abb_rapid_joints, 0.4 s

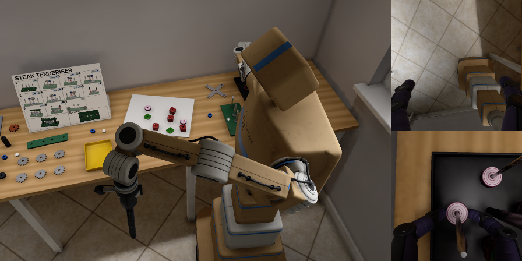R joints -10 39 85 43 32 -78 145, -124 -751 36, -34 -4 -94, -14 99 1, 30, tips 0 -23 146, 0 23 146. L joints 130 1 -147 48 -83 64 -151, 482 256 437, 0 0 -100, 0 -100 0, 126, tips 0 75 146, 0 -74 147. Torso joints 608. Base. Camera 347 701 1336, -6 -63 -77, -100 8 1
T_ROB_R: MoveAbsJ [-10.0,39.2,84.6,42.5,31.9,-78.1,145.0], vmax, fine, tool0;
T_ROB_R: g_MoveTo 30.1;
T_ROB_R: Set_thumb [0.0,-23.2,146.1];
T_ROB_R: Set_index [0.0,23.5,146.0];
T_ROB_L: MoveAbsJ [129.7,1.2,-146.6,48.1,-83.5,64.0,-150.9], vmax, fine, tool0;
T_ROB_L: g_MoveTo 126.1;
T_ROB_L: Set_thumb [0.0,74.5,146.0];
T_ROB_L: Set_index [0.0,-74.1,146.5];
Set_torso [608.3];
Set_base [0.0,0.0,0.0];

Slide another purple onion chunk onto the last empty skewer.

T_ROB_R: MoveAbsJ [-8.9,39.7,85.7,38.7,30.1,-74.0,146.2], vmax, fine, tool0;
T_ROB_R: g_MoveTo 33.0;
T_ROB_R: Set_thumb [0.0,-25.5,145.9];
T_ROB_R: Set_index [0.0,25.8,146.1];
T_ROB_L: MoveAbsJ [129.8,1.2,-146.6,48.1,-83.5,64.1,-150.8], vmax, fine, tool0;
